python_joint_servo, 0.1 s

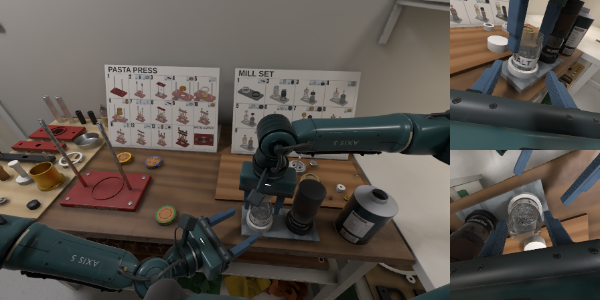R joints 84 52 -92 124 -97 87 100, 363 -181 79, 0 0 -100, 46 89 -1, 60. L joints 76 20 -127 115 -52 -41 -56, 341 -121 54, 34 -92 -18, -94 -35 1, 72. Torso joints 335. Base. Camera 112 -22 493, 74 -20 -64, -26 -97 0
right.servo_j([1.463, 0.904, -1.602, 2.169, -1.690, 1.517, 1.742])
right.gripper.move(0.060)
left.servo_j([1.333, 0.344, -2.215, 2.012, -0.916, -0.719, -0.984])
left.gripper.move(0.072)
torso.move(0.335)
base.move(0.000, 0.000, 0.000)

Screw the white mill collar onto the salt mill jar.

right.servo_j([1.527, 0.912, -1.547, 2.177, -1.597, 1.582, 1.712])
